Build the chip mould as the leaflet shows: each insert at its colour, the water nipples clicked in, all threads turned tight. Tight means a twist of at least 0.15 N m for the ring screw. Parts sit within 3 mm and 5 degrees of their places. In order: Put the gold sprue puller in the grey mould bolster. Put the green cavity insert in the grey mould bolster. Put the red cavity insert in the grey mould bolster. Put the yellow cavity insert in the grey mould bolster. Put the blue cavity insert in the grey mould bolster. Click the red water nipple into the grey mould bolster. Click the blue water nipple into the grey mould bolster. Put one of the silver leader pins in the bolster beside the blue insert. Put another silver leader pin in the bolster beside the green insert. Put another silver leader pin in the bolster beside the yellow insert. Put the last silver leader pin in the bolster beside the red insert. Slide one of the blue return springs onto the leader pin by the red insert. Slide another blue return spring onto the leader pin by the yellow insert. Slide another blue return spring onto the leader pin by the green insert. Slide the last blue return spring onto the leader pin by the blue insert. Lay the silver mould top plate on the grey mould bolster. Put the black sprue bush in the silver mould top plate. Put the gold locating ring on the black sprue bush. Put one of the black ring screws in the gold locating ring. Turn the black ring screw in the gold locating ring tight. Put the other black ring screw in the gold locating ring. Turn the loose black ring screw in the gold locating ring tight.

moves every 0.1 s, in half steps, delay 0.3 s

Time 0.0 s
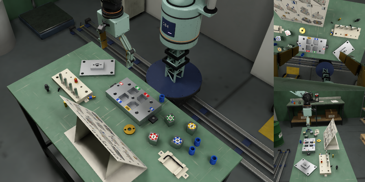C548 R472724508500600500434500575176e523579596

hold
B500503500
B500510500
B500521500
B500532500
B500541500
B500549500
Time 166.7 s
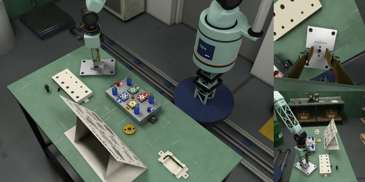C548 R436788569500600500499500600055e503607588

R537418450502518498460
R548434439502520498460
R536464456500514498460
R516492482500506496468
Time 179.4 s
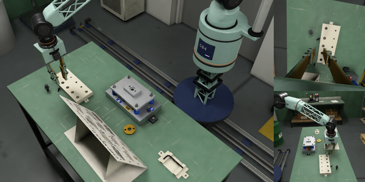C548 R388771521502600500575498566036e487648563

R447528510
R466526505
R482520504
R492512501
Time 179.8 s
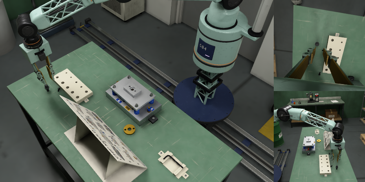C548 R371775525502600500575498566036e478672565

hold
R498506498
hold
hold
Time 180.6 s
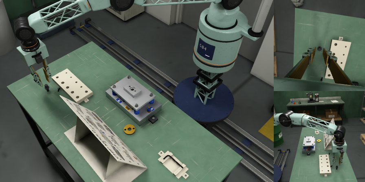C548 R368779525500600500575500566036e477676565

R500528498
R498520500
R500516500
R500506500
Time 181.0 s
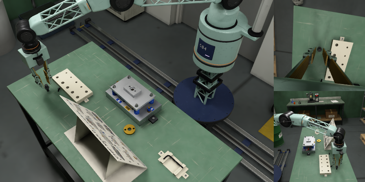C548 R368784525500600499574500567033e477678566

R500504500
hold
R500500500500500500467
hold
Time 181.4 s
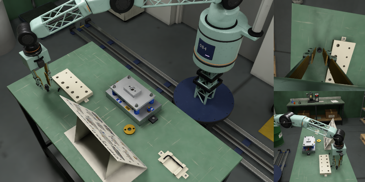C548 R368787525500600499574500567033e476679565

hold
hold
hold
hold
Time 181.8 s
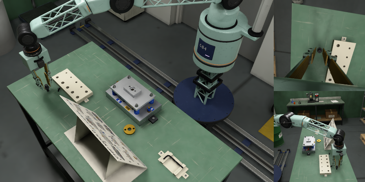C548 R368787525500600499574500567026e476679565

hold
hold
R500492500
R500478500
R504446500
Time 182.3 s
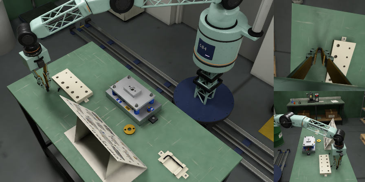C548 R368787525500600499574500567016e476679565

R510420499
R524400496
R537400492502500500500
R555412488
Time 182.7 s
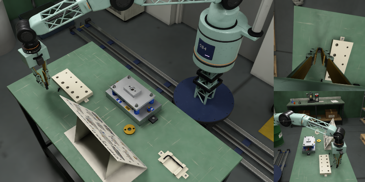C548 R369777525500600499574501567016e478672566

R567428485
R583450481
R596462478
R606476477
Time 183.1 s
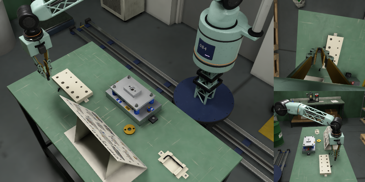C548 R379759523498600500574502567016e487646565

R608486477
R608492477
R608494477
R610494477
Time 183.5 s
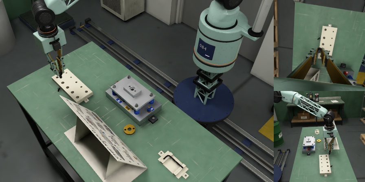C548 R400754518497600499574502567016e501622563

R610494475
R608494475
R608494477
R608494477
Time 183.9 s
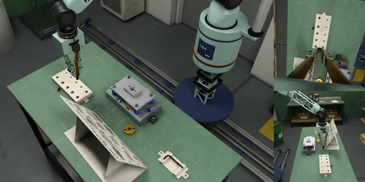C548 R423753513497600499574502567016e514607561

R608494477
R608494475
R608496475
R608496475
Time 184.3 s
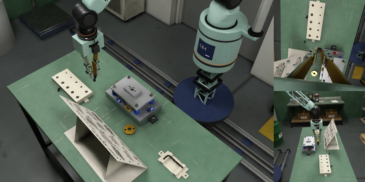C548 R446752509498600500574502567016e527595559

R608498477
R606500477
R602504475
R584510479
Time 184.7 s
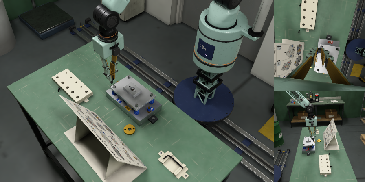C548 R469751504498600500574502567016e540586556

R561514486
R535516492
R517514494
R506510497500500496500
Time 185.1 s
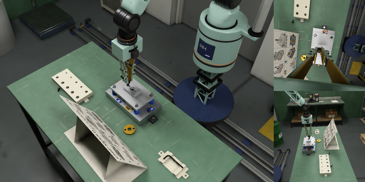C548 R487753500498600500574501567016e549582553

R502508500
hold
hold
hold
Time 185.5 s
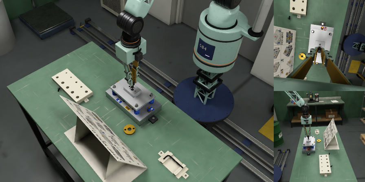C548 R490755500500600500574500567016e549583552

R500500498
R502502498
R502504500498500500500
R500508500
R500510500
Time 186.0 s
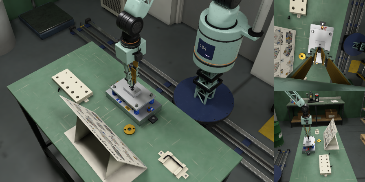C548 R490756500500600500574500567016e549583552

R500512500
R500510502
R500510500
R500512500
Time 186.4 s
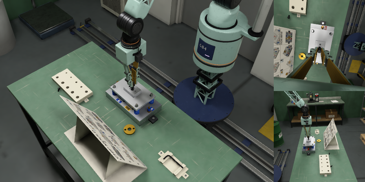C548 R490758499500600499574500567016e548584551

R500512500
R500512500
R500512500
R500512500
